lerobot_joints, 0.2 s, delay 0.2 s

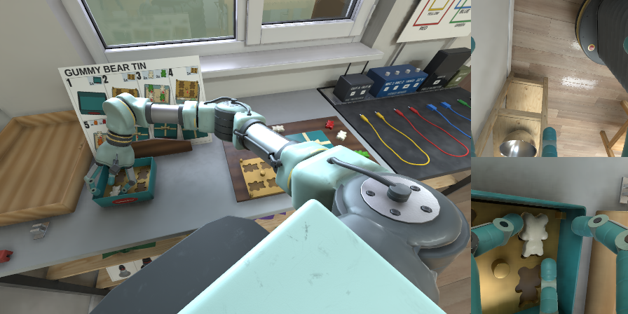R joints 72 13 -73 71 -107 86 161, 537 78 41, -16 58 -80, 73 61 30, 54, tips 0 -38 148, 28 17 147, -31 17 147. L joints 36 117 -33 139 -99 93 -68, 223 431 168, 0 0 -100, 30 -95 0, 142, tips 0 82 147, 71 -41 147, -71 -41 147. Torso joints 356. Base. Head -37 50. Camera 86 -44 526, 51 -39 -77, -61 -80 0
{"right_j1.pos": 71.9, "right_j2.pos": 13.0, "right_j3.pos": -73.4, "right_j4.pos": 71.2, "right_j5.pos": -106.6, "right_j6.pos": 85.8, "right_j7.pos": 161.4, "right_grip.pos": 38, "right_thumb_x.pos": 0.0, "right_thumb_y.pos": -37.6, "right_thumb_z.pos": 148.0, "right_index_x.pos": 28.5, "right_index_y.pos": 16.5, "right_index_z.pos": 146.7, "right_middle_x.pos": -30.8, "right_middle_y.pos": 16.7, "right_middle_z.pos": 147.3, "left_j1.pos": 36.3, "left_j2.pos": 116.7, "left_j3.pos": -33.3, "left_j4.pos": 139.4, "left_j5.pos": -99.2, "left_j6.pos": 92.8, "left_j7.pos": -68.4, "left_grip.pos": 100, "left_thumb_x.pos": 0.0, "left_thumb_y.pos": 82.0, "left_thumb_z.pos": 146.6, "left_index_x.pos": 71.1, "left_index_y.pos": -41.1, "left_index_z.pos": 146.5, "left_middle_x.pos": -71.1, "left_middle_y.pos": -41.1, "left_middle_z.pos": 146.5, "t1.pos": 356.0, "forward.pos": 0.0, "left.pos": 0.0, "turn_left.pos": 0.0, "pan.pos": -37.3, "tilt.pos": 50.1}

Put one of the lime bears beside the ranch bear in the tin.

{"right_j1.pos": 76.0, "right_j2.pos": 14.9, "right_j3.pos": -73.1, "right_j4.pos": 74.4, "right_j5.pos": -105.3, "right_j6.pos": 89.5, "right_j7.pos": 161.6, "right_grip.pos": 30, "right_thumb_x.pos": 0.0, "right_thumb_y.pos": -29.1, "right_thumb_z.pos": 146.9, "right_index_x.pos": 25.5, "right_index_y.pos": 14.5, "right_index_z.pos": 146.7, "right_middle_x.pos": -25.6, "right_middle_y.pos": 14.2, "right_middle_z.pos": 146.5, "left_j1.pos": 36.4, "left_j2.pos": 116.7, "left_j3.pos": -33.4, "left_j4.pos": 139.4, "left_j5.pos": -99.1, "left_j6.pos": 92.8, "left_j7.pos": -68.4, "left_grip.pos": 100, "left_thumb_x.pos": 0.0, "left_thumb_y.pos": 82.0, "left_thumb_z.pos": 146.6, "left_index_x.pos": 71.1, "left_index_y.pos": -41.1, "left_index_z.pos": 146.5, "left_middle_x.pos": -71.1, "left_middle_y.pos": -41.1, "left_middle_z.pos": 146.5, "t1.pos": 356.1, "forward.pos": 0.0, "left.pos": 0.0, "turn_left.pos": 0.0, "pan.pos": -37.3, "tilt.pos": 50.1}
